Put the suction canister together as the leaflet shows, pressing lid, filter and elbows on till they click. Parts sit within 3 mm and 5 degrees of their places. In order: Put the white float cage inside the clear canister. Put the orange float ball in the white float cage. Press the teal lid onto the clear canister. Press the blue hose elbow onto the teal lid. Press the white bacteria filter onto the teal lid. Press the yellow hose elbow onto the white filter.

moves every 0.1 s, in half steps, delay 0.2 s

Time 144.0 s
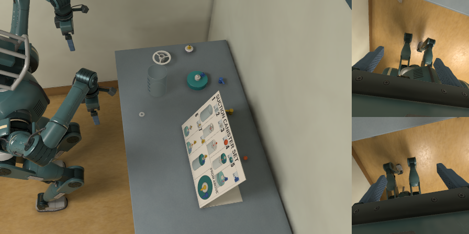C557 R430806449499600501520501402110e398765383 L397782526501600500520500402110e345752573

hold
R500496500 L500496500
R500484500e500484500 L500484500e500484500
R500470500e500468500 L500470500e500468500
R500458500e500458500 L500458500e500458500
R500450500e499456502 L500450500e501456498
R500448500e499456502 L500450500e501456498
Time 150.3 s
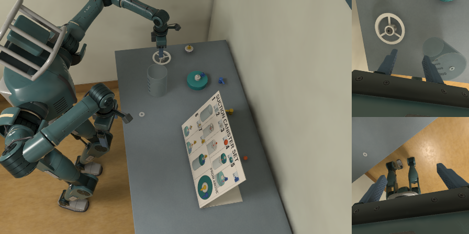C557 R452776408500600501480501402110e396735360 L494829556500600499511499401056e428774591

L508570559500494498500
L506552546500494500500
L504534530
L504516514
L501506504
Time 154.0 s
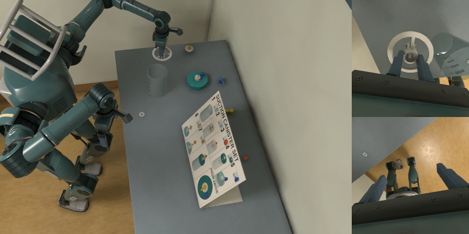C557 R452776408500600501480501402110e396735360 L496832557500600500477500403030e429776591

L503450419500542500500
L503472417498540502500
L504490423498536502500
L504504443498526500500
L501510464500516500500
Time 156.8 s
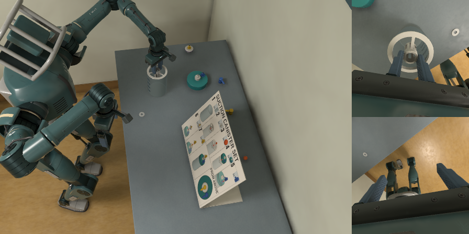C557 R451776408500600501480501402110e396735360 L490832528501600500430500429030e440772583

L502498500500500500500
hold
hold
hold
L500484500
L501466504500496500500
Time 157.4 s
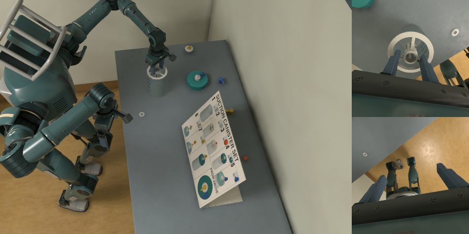C557 R452776408500600501480501402110e396735360 L491832528500600500430500429043e440772583

L508452531502482498500
L519446562501468494500
L523446582501458492500e465492523
L526450589503452492500
L527454591503452490500
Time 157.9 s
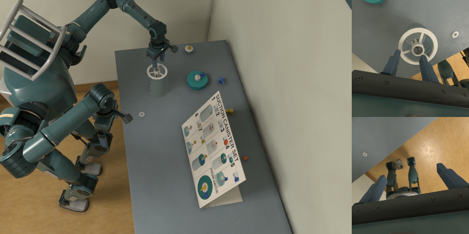C557 R452776408500600501480501402110e396735360 L493823535502600500439502421043e436771585

L529458591501452490500
L529458595499452490500
L527458593499452490500
L527458593499452490500
L527458591499452490500
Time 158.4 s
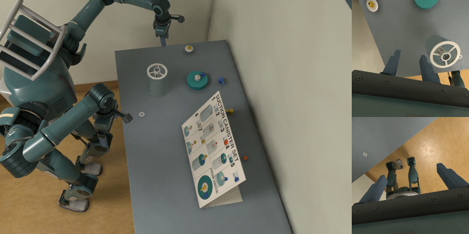C557 R452776408500600501480501402110e396735360 L500810560510599503480505402043e429771590

L526458587498454488500e498486498
L525464579499460490500
L518472560499470492500
L512482541499480494500
L507490519499490496500
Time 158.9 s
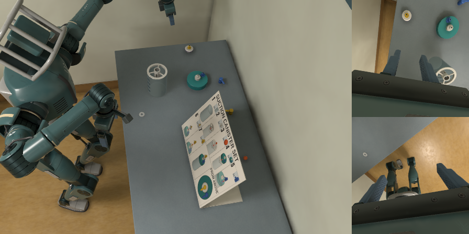C557 R452776408500600501480501402110e396735360 L507799583518598506523502403043e428769591

hold
hold
hold
hold
B502500494
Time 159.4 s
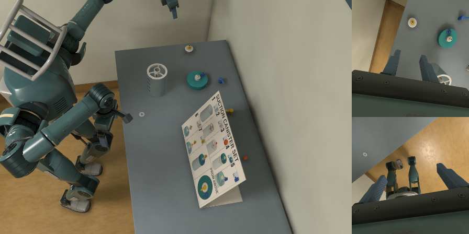C557 R452776408500600501480501402110e396735360 L509797589520598507532500405043e428769590

B507500482
B512499469
B517499457
B521498447
L500500500 B525498438
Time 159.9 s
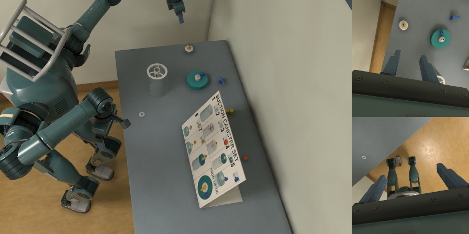C557 R451776404500600501475501403110e393735358 L517797581520598505527500404043e436769587

B527498432
B529497427
B530497424
B530497423
B529497425
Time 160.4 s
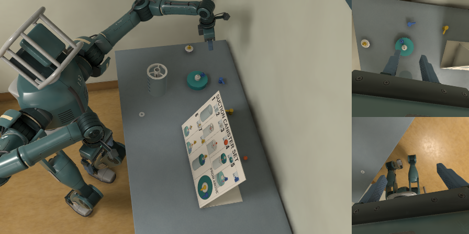C557 R445776379500600501451501413110e378735351 L555797533521598500501500400043e474769563

B527497430
B525498436
B522498445
B518499454
B514499465
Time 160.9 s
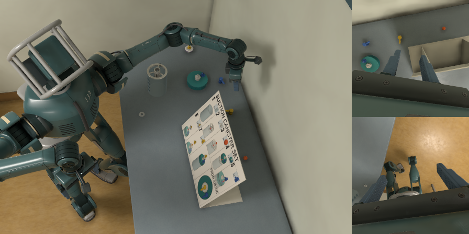C557 R432776356500600501430501429110e360735347 L579797476520598495475500403043e509769525

B509500478
B504500491
hold
hold
hold
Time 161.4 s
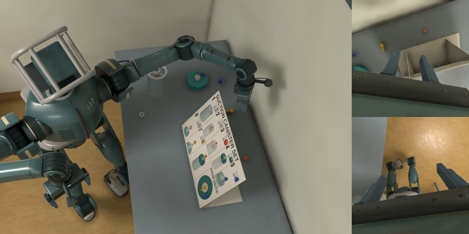C557 R426776349500600501423501436110e352735346 L584797455519598493466500406043e521769506

hold
E501500
E516499
E545497
E580495
E605493
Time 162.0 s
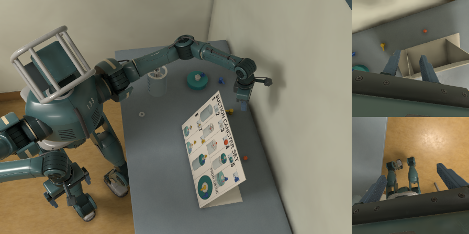C557 R426776350500600501424501436110e353735346 L583797455519598493466500406043e521769507

E614493
E602494
E572496
hold
hold
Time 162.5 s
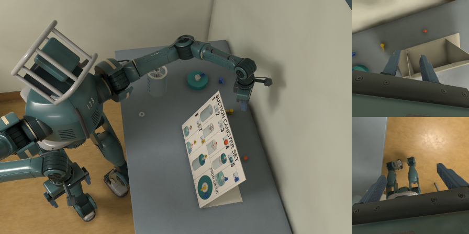C557 R426776350500600501423501436110e353735346 L583797455519598493466500406043e521769507

hold
hold
hold
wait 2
R500506500 L500506500
R500520500e500518500 L500520500e500518500
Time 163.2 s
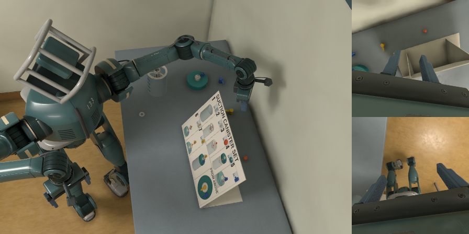C557 R426776350500600501423501436110e353735346 L583797455519598493466500406043e521769507

R500536500e500536500 L500536500e500536500
R500546500e500546500 L500546500e500546500
R500544500e500544500 L500544500e500544500
R500538500e500542500 L500538500e500542498
R500524500e500530502 L500524500e500528498
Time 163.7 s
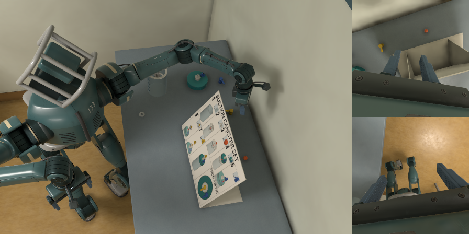C557 R426785350500600501423501436110e353741346 L583805455519598493466500406043e521775507

hold
hold
hold
hold
hold
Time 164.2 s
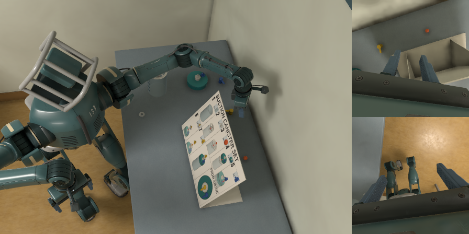C557 R426789350500600501424501436110e353747347 L583809455519598493466500406043e521781507

L500516498490480512500
L497532494477460524500
L499542492470448531500
L499544492470446531500
L500542488470446531500
L500540488468446531500
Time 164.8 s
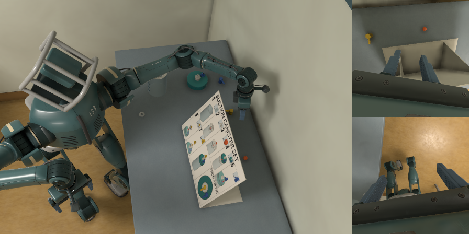C557 R426789350500600501423501436110e353747347 L583814454510598485485487402043e522783506

L502540488468446531500
L504540487470446531500
L504538487471446533500
L506538487469444533500
L508538485468444531500
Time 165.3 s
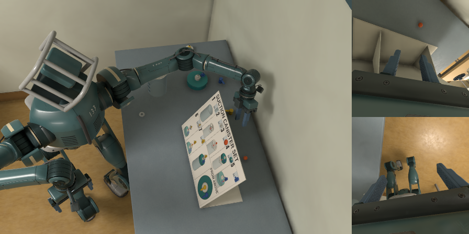C557 R426789350500600501423501436110e353747347 L583825451495591459541465416043e521789509

L508538485470446531500
L510536484470446531500
L512536486470446531500
L512536486470446531500
L514536486468446531500
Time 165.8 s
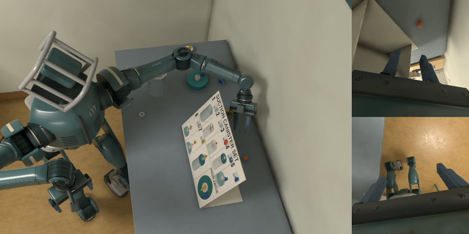C557 R426789350500600501423501436110e353747347 L586836447498572431588469465043e519796516

L514536486468446531500
L515536490472448529500
L511530490483468519500
L509524493493486507500
L507522491
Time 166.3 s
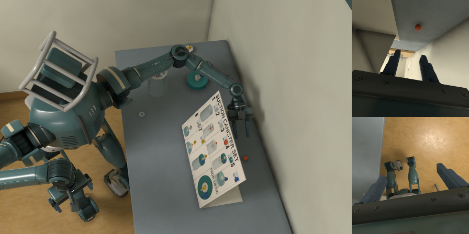C557 R426789350500600501423501436110e353747347 L589846443518553417598495518043e515799522

L505522493
L505520493500500500500
L505522491498498500500
L506528489
L506536489
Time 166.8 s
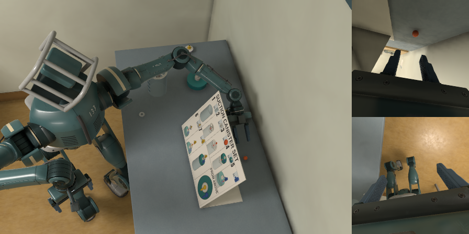C557 R426789350500600501423501436110e353747347 L591852441521551416597500525043e516800520

L506538489
L507536491
L506532489
L505526493
L503512495
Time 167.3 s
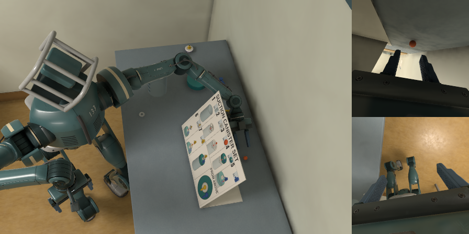C557 R426789350500600501423501436110e353747347 L593860438522550416597500525043e518806515

hold
L500500500
hold
hold
L504506487500500502493
L508514472e508520476
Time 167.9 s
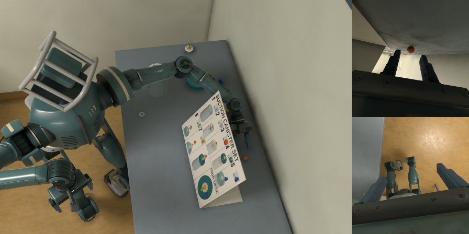C557 R426789350500600501423501436110e353747347 L594864437522550416597500525043e519809514

L509518464e508530472
L509518468e508530472
L508514474e506522477
L507510481e505516481
L504504489
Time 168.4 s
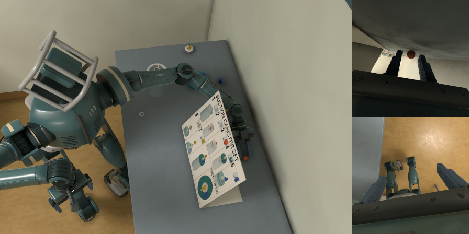C557 R426789350500600501423501436110e353747346 L596867430521550416597501525036e521814508

hold
hold
L500500500500500500478
hold
hold
hold
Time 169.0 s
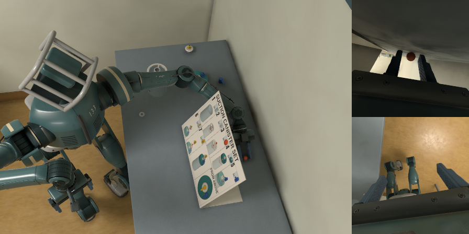C557 R426789350500600501423501436110e353747346 L596868428522550416597501526033e521816506

hold
hold
L500500500500500500495
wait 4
L497482509
L495460519502502500500e492484528
L489436530505510495500e486478539
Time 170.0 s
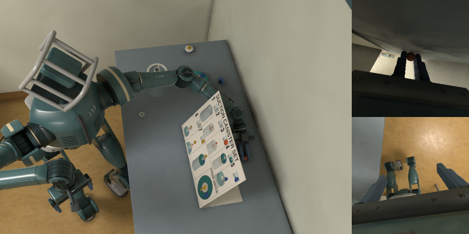C557 R426789350500600501423501436110e353747346 L596868428522550416597501525017e521816506

L481420535509522491500e491468534
L476408538514538484500
L469406537519552477500
L467408536524556472500
L469408533525558468500
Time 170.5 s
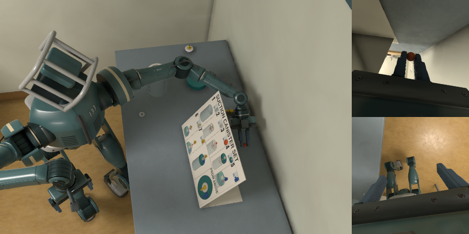C557 R426789350500600501423501436110e353747346 L592848437510556418599489504017e519809514

L472408531525558466500
L478406526525556466500
L483404521527556463500
Re498500500 L484402517529556463500e522458448
L485400510529556463500
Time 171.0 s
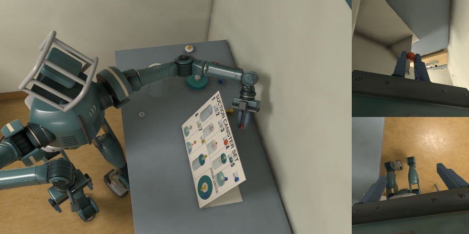C557 R426789350500600501423501436110e353747346 L585826445492572431583467456017e521802510

L483402505529554465500
L469422497528548469500
L456440491525544476500e500464486
L443454487525542478500e491458509
L424466482529548475500e486458525
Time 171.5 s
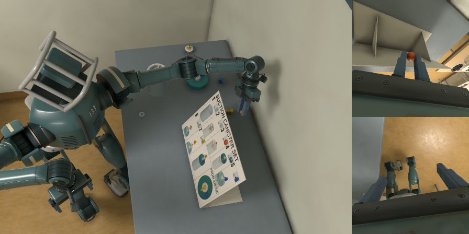C557 R426789350500600501424501436110e353747347 L579801448491590457539463416017e526791498

L409482478530552475500e484466529
L405498474530552475500e486472525
L405510474531552477500e488474516
L405518474529554481500e491478507
L404522471524546486500e494478499
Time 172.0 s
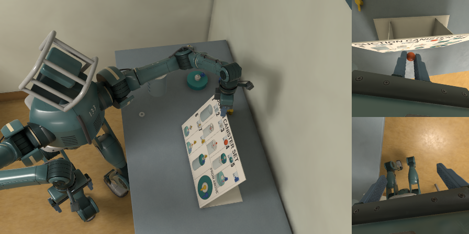C557 R426789350500600501423501436110e353747347 L559794443502599485490485402017e522781503

L404528469514524496500e499490494
L404534467505508505500e503498491
L403538465500500510500e503498491
L405542464498498511500
L405544464498498511500
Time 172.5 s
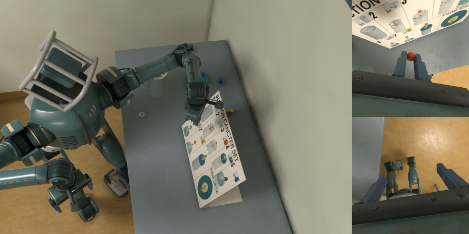C557 R426789350500600501423501436110e353747347 L530802435509600501460505409017e521777503

L412544467500500510500
L423540472499500508500
L435534476499498506500
L452524481499498506500
L472514488
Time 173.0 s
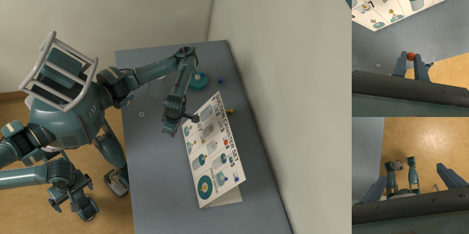C557 R426789350500600501423501436110e353747347 L509812428503600501459502409017e522777499

L487506494
hold
L500500500
hold
hold
hold
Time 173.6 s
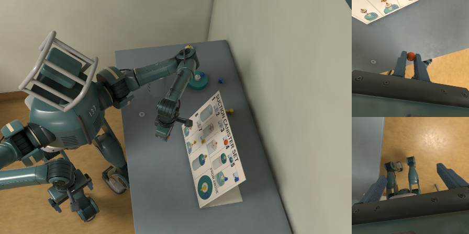C557 R426789350500600501424501436110e353747347 L502815426500600501460501408017e523776496

B494504503
B483511508
B470519513
B461525517
B456528519
B457527519
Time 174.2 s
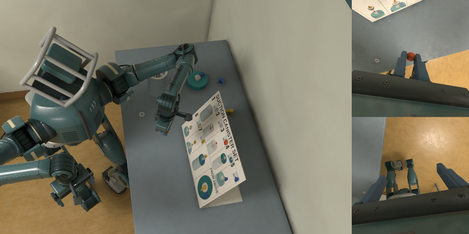C557 R427789355500600501424501434110e354747353 L502816432500600501462501408017e521776506

B463523516
B475516512
B488508506
B495505507
B491509516
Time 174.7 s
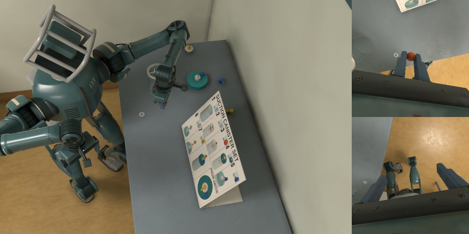C557 R429788385500600500429501429110e356747375 L499815467500600500468500405017e514776538

B481517530
B472524541
B467528548
B466529550
B468528548
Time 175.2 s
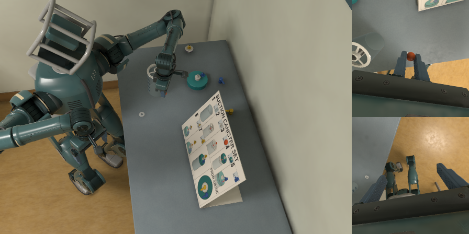C557 R435789394500600501434501425110e364747383 L499816481500600501474501403017e508776558

B472524542
B479518531
B488510518
hold
hold
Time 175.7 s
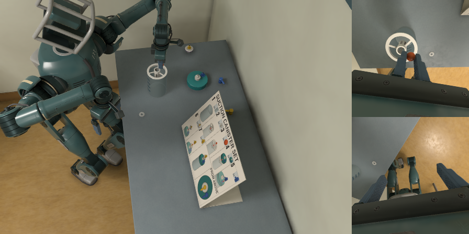C557 R447789427500600501449500414110e379747400 L494815524500600500492500400017e492776596

hold
hold
hold
hold
hold
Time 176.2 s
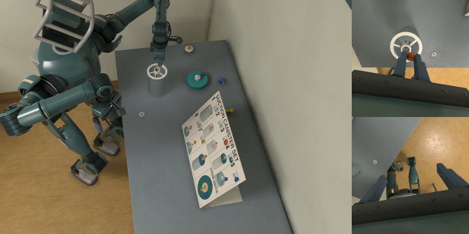C557 R448789428500600501449501414110e379747401 L494815525500600501493501400017e490776598

L493518505
L484538507
L480552510
L477554512498500500500
L484548509
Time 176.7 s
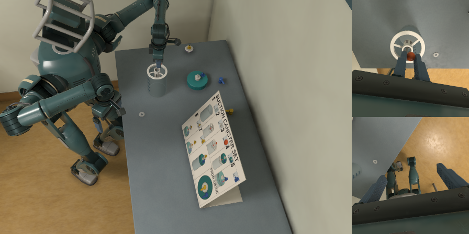C557 R448789428500600501449501414110e379747401 L492819526500600501493501400017e490778600

L491536506
L496518501
hold
L500500500
hold
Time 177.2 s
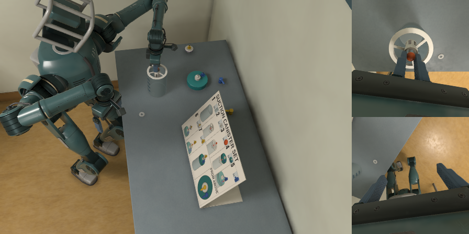C557 R448789428500600501449501414110e379747401 L489830528500600500493500400017e489783603

L500500500500500500514
hold
hold
hold
hold
hold
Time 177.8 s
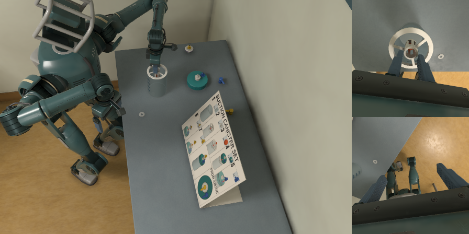C557 R448789428500600501449501414110e379747401 L489830528500600500493500400031e489783603

hold
L500486500
L506472501500500500523
L531468508
L558474515500498500500
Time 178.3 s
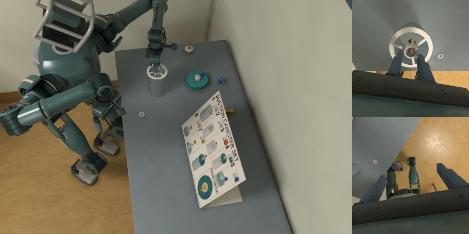C557 R448789428500600501449501414110e379747401 L489829528500600500493500400031e489783603

L578500521
L585528524500498500500
L587544524e499516506
L585550524500498500500e502510498
L581552521
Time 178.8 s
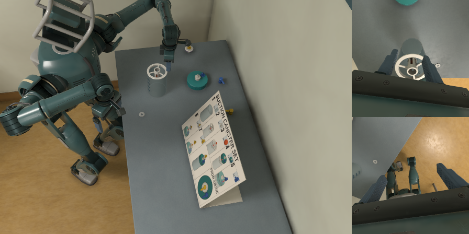C557 R448789428500600501449501414110e379747401 L504827532500600500494500400054e488784604

L581554521500498498500
L581556521
L580556521500498498500
L574552520
L566546518500498498500
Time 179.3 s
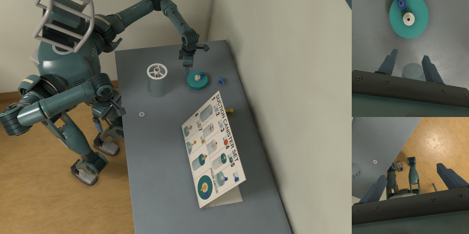C557 R448789428500600501449501414110e379747401 L529842538499600500496500400054e490788603

L550534513
L535522509
L518512503
hold
hold
